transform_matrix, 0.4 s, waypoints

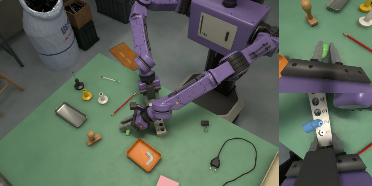R 603 -21 22, 19 33 -92, 81 -58 -4, 40. L 777 -40 23, 56 -59 -58, -80 -57 -19, 21. Camera 1043 396 933, -39 -44 -81, -67 74 -8
right matrix: 0.548 0.814 0.192 0.603 0.745 -0.580 0.330 -0.021 0.380 -0.038 -0.924 0.022; gripper: 0.040
left matrix: 0.216 -0.802 0.556 0.777 -0.571 -0.566 -0.595 -0.040 0.792 -0.189 -0.581 0.023; gripper: 0.021

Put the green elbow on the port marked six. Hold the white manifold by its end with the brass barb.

right matrix: 0.548 0.814 0.192 0.603 0.745 -0.580 0.330 -0.021 0.380 -0.037 -0.924 0.022; gripper: 0.030
left matrix: 0.247 -0.771 0.587 0.771 -0.506 -0.619 -0.600 -0.033 0.826 -0.149 -0.543 0.047; gripper: 0.000
